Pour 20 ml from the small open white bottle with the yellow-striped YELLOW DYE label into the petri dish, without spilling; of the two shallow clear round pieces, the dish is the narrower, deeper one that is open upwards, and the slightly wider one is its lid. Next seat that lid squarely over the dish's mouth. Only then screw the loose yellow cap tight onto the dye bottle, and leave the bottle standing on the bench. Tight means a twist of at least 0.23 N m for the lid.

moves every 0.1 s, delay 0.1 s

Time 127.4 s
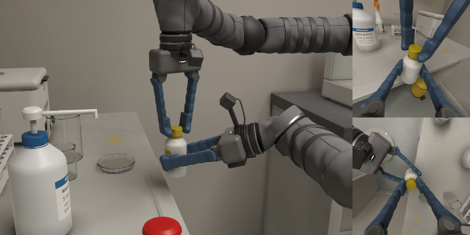C516 R497560441500600500413500451028e543516508 L493576443410534528530500595040e565547342

R499501500500521501500
R499502500500521501500
R500502500500522501500
R499502501500519500500
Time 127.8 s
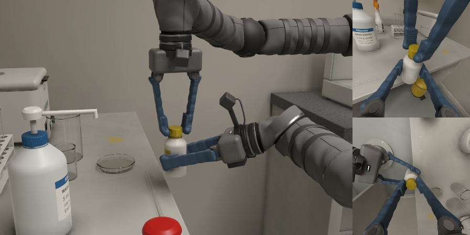C516 R497560441500600500403500474028e543517507 L493576443410534529530500595040e565547342

R499501500500514501500
R500500500500495500500 L500500500500500500500
hold
hold
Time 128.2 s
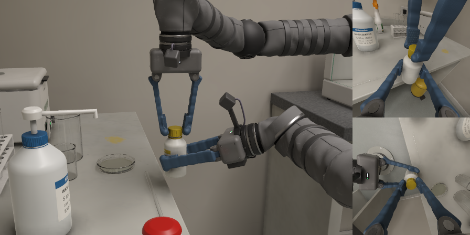C516 R497560441500600501401500488028e543518507 L493576443410533529531500595041e565546342

hold
hold
R500500500500498500525
hold
